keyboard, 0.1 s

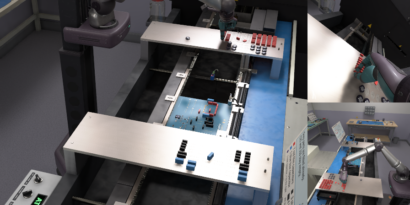R 345 934 1928, 1 100 2, 28 -2 96, 0, tips 15 37 125, 16 54 125, 6 44 67, -10 41 59, -21 41 53. Base. Camera 1196, 1 57 82, 100 -1 0

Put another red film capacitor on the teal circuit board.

> r2
